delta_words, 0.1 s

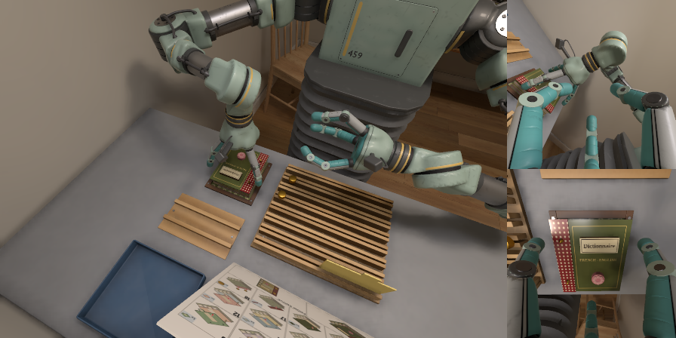R -24 526 407, 0 100 0, -59 0 81, 142, tips 0 -82 147, 71 41 147, -71 41 146. L 136 371 365, -91 2 41, -2 -100 1, 65, tips 0 40 147, 35 -20 147, -35 -20 147. Base. Camera 588, 2 81 59, 100 -2 0

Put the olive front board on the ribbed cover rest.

R down 15 tipaway 0t500500500i500500500m499500501 L right 0 open 1t500500500i499500500m500500500 B500500500
